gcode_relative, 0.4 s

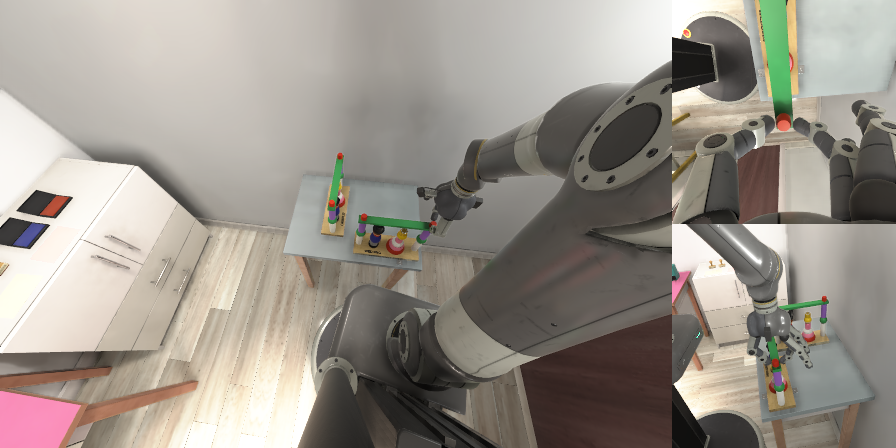R 434 -18 240, 1 1 -100, 100 5 1, 24, tips 0 -25 175, 30 97 175, 0 23 177, -30 97 176. Camera 3 177 872, 45 15 -88, 31 -95 0

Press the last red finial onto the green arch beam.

G91 G1 X19.0 Y15.0 Z52.7 A-0.2 B0.3 C-6.3 S86.3
M100 (thumb) 0.0 -29.6 0.4
M100 (index) 0.0 15.3 -10.3
M100 (middle) 0.0 29.7 0.4
M100 (ring) 0.0 15.0 -9.8
